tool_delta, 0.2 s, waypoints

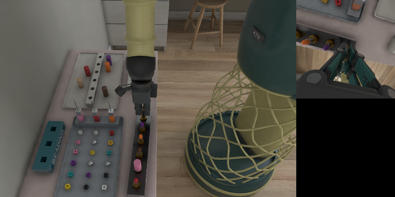R -22 696 486, 0 100 1, 8 -1 100, 7. Camera 796, 0 79 61, 100 0 0

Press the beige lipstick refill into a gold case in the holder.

R499500510500500500493
